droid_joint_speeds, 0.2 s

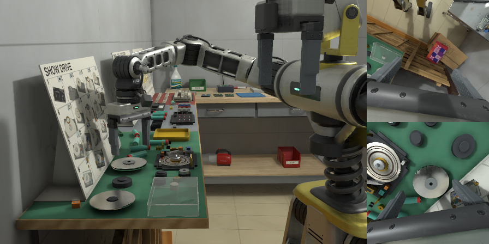R joints 113 40 -114 90 -72 82 -82, 491 -213 1073, 0 0 -100, 81 59 0, 103. L joints 155 54 -114 110 -46 106 -126, 310 240 1284, 0 0 -100, 0 100 0, 110. Torso joints 476. Base. Camera 608 734 1348, -26 -94 -22, -96 27 -2

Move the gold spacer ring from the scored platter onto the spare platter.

[0.32, 0.29, -0.23, 0.70, 0.04, -0.14, 1.32, 0.43, 0.00, 0.01, 0.00, 0.02, -0.01, -0.01, 0.01, 0.00, 0.006, 0.000, 0.000, 0.00]
